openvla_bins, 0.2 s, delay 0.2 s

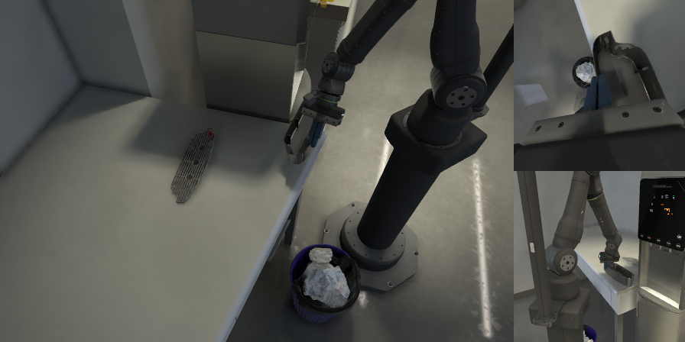R 166 -85 1053, -25 89 38, -84 -40 36, 2. Camera 879, 0 -61 -79

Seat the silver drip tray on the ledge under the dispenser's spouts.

145 99 154 128 118 125 0
